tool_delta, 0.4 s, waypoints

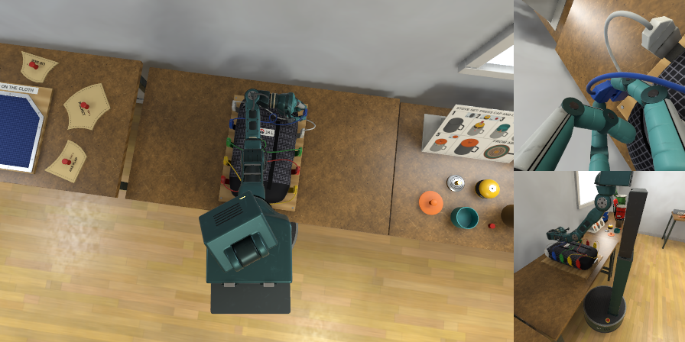R 192 1349 424, 77 63 -8, -63 77 7, 36, tips 0 29 106, 22 13 157, -21 12 157. Base. Camera 1524, -1 99 12, 100 1 0

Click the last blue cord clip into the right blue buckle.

R501514514500500500486i481489493m519489492 B500500500
